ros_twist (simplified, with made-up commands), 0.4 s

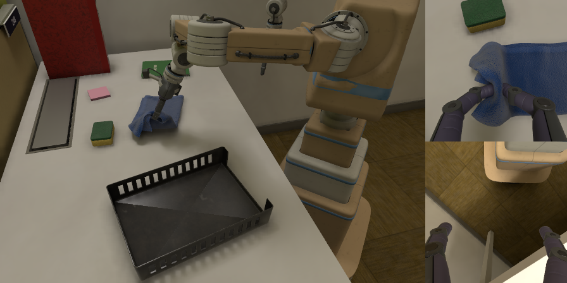R 335 -154 73, 0 0 -100, 0 100 0, 126, tips 0 -74 146, 0 74 147. L 509 387 82, 38 21 -90, 45 -89 -1, 4, tips 0 12 144, 0 -8 143. Camera -76 1031 672, 39 -67 -64, -86 -50 0

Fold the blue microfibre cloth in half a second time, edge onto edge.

right_twist: {linear: {x: 0.000, y: 0.000, z: 0.000}, angular: {x: 0.00, y: 0.00, z: 0.00}}
right_gripper: {position: 0.126}
right_thumb: {thumb_x: 0.000, thumb_y: 0.000, thumb_z: 0.000}
right_index: {index_x: 0.000, index_y: 0.000, index_z: 0.000}
left_twist: {linear: {x: 0.093, y: -0.163, z: 0.029}, angular: {x: -0.03, y: -0.01, z: 0.09}}
left_gripper: {position: 0.000}
left_thumb: {thumb_x: 0.000, thumb_y: 0.000, thumb_z: 0.000}
left_index: {index_x: 0.000, index_y: 0.000, index_z: 0.000}
